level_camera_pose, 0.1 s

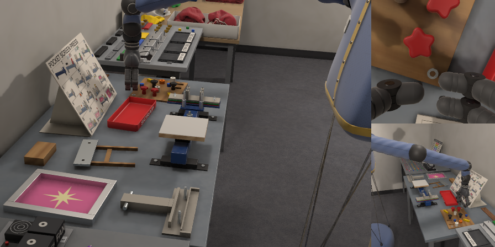R -192 761 1975, 0 100 0, 7 0 -100, 14, tips 0 -21 157, 15 15 159, -15 15 159. Base. Camera 801, 2 42 91, 100 -5 0
R452690744500600500507500400014t500500500i500500500m500500500 B500500500

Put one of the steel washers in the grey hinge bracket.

Rt500502499i500499500m500499500
